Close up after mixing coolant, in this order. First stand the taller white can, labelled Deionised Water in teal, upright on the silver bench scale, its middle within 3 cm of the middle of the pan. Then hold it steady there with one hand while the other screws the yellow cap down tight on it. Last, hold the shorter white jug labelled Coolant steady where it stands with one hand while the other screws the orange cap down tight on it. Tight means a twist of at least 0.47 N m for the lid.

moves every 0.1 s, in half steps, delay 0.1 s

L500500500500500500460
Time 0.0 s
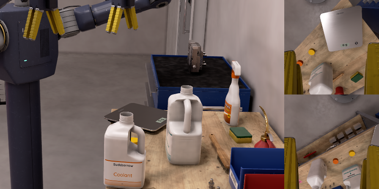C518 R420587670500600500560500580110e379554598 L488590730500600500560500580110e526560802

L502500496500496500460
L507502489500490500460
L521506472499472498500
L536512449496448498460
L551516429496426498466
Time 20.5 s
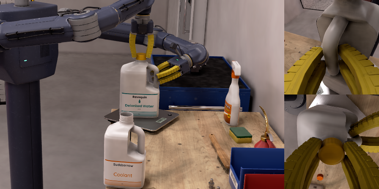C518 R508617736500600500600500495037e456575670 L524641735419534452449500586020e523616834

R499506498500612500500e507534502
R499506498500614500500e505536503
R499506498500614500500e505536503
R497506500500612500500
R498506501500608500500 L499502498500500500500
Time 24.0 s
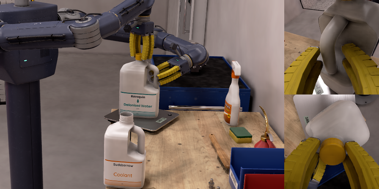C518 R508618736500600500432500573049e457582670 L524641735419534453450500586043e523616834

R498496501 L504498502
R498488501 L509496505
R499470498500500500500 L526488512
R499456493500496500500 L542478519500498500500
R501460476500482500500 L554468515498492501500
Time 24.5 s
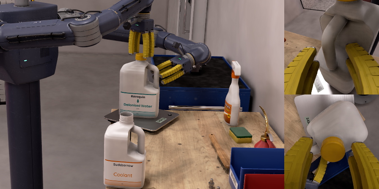C518 R508614736500600500432500574067e457579670 L528639737419534452449500586051e523615834

R500478456500466500500 L558458498497486505500
R498510429500446500500 L555448470494478508500
R496540407500432500500 L548444445491470510500
R495558394500424500500 L539444428489464512500
R496562392500420500500 L536446418487460513500e502508493
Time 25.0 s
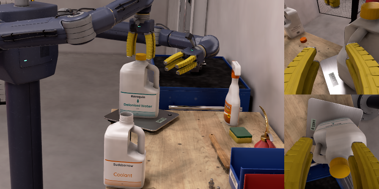C518 R507616719500600500407500537067e452575658 L542627731428526436434501575051e524613831

R496564392500418500500 L534450412486460512500
R494564390500418500500e460528421 L530454408488460510500
R496564392498418501500e460526427 L527460405486458509500
R496566392498418501500 L525464401488458507500
R496564392500418500500 L521470400489458506500
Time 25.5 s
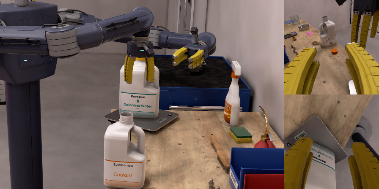C518 R506633690500600500407500463067e442582636 L550614707453513413412501547051e525616827

R496564389500418500500 L516474401490460503500
R494564390500418500500 L513478400490460503500
R496564392499418498500 L512484399491458502500
R496562392499418498500 L506490398493460501500
R497562393500420500500 L503490401493460501500
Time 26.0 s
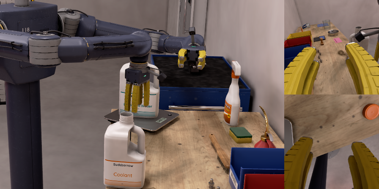C518 R505650661500600500459500409067e430587621 L555608680486505401401500514051e527619818

R497556406500430500500 L502494412494464499500
R496548420499438498500 L500496425494470499500
R497542427499444498500 L499498433496474501500
R498540429499448498500 L499502436497474500500e514392436
R497536437500452500500 L501502442499476498500e508408431
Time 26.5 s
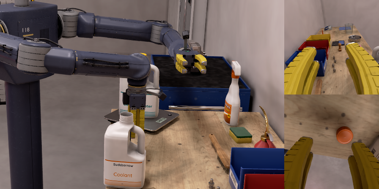C518 R504664637499600500518500402067e423591613 L555607658513500401401500487051e532605804

R497524456500468500500 L504504461500482500500
R501514479499484498500 L503502479500490500500
R501504494499494498500
hold
hold
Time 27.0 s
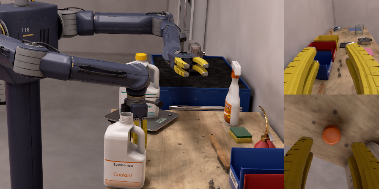C518 R503669629500600500538500408067e420594612 L555607651524499403403500476051e533592793

hold
hold
L499502498e499476493
Le498456488
Le497448487
Le496448485
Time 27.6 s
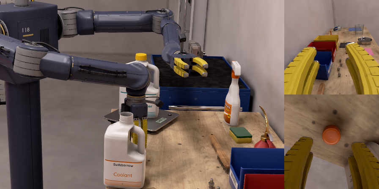C518 R503669629500600500538500407067e420594611 L555608651524499403403500476051e532588792

Le493446482
Le491444479
Le488442476
Le487440472
Le484438469
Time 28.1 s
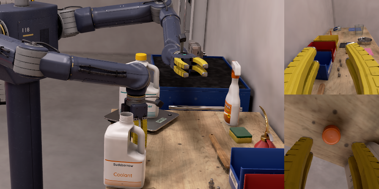C518 R503669629500600500538500407067e420594611 L555608651524499403403500476051e530574787

L500498500e483444467
Le488464479
hold
L500502500500498500500
L500500500
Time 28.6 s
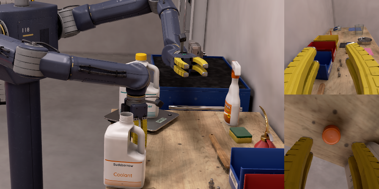C518 R503669629500600500538500407067e420594611 L555607651524499403403500476051e527563781

hold
R500504500
R500512500
R500522500
R501538502
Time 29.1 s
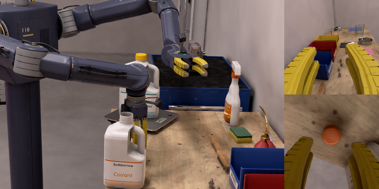C518 R503670629500600500538500407067e420594611 L555607651524499403403500476051e527563781

R501550502
R501554502
R501548502
R500538500
R500528500
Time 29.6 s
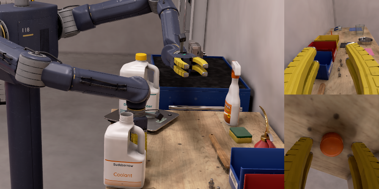C518 R504682630500600500538500407067e422602613 L555607651524499403403500476051e527563781

R500518500
R500510500
R500504500
hold
hold
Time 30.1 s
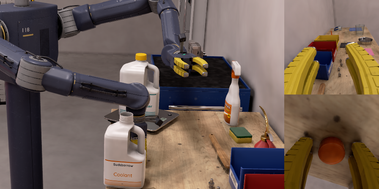C518 R504686630500600500538500407067e422605613 L555607651524499403403500476051e527563781

hold
R500500500500500500460 L500500500500500500540
R500500500500500500460 L500500500500500500540
R500500500500500500460 L500500500500500500540
L500500500500500500540
L500500500500500500540
R500500500500500500460 L500500500500500500538
R500500500500500500460
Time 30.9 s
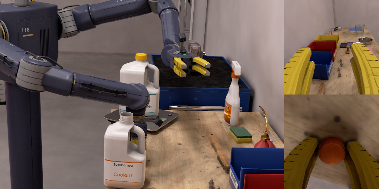C518 R504686630500600500538500407045e422605613 L555607651524499403403500476074e527563781

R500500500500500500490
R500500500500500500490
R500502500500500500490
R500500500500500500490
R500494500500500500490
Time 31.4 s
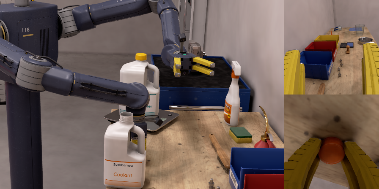C518 R504686630500600500538500407037e422605613 L555607651524499403403500476100e527563781

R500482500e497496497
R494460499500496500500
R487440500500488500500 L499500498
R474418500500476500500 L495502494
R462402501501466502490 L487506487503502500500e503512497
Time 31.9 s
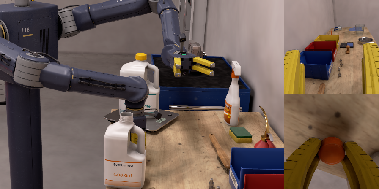C518 R502678630501600500541499409039e420600611 L555608651524499403403500476100e527563781

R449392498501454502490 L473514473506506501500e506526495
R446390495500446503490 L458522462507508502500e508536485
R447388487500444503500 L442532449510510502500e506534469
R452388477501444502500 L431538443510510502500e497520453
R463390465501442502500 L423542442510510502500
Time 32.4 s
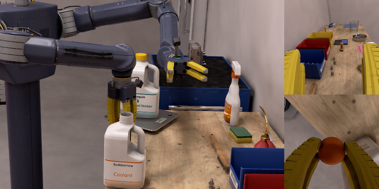C518 R490650629501600499575499434039e408579604 L546612643519504402402500481100e528570777

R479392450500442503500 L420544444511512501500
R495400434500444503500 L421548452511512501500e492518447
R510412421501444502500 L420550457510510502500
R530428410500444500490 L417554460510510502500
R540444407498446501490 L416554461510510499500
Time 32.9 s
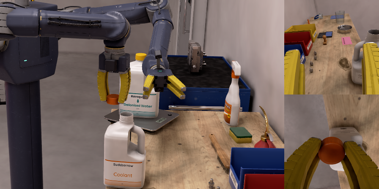C518 R486623614500600501598500481037e400562604 L525624629509514401400500491100e526573762

R543462417498452501490 L418556467510510499500
R537476432497462500490 L418556470508510501500
R525488455497476500500 L417556473508510501500e476510440
R515496477497488500500 L423554476508508501500
L435544481507506499500
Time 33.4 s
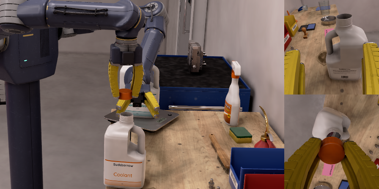C518 R495613595500600501598500519037e411558612 L503639620500522402400500500100e520576746

R502502499 L451536488506504501500
L470520492503504500500
L483510496
hold
hold
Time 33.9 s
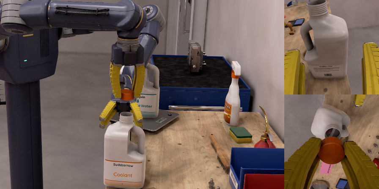C518 R496613594500600500598500521036e412558613 L491647617496525403400500504100e517579738

hold
L503504487502504499500
L503510472502506499500
L503514453500506500500
L500516443
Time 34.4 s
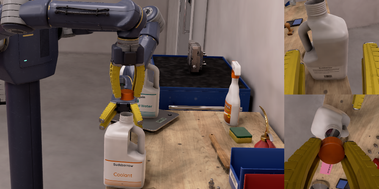C518 R496613594500600500598500521036e412558613 L491648614494526404400500506100e516581736

L498514447500502500500
L497512459
L498508473
L499504483
hold
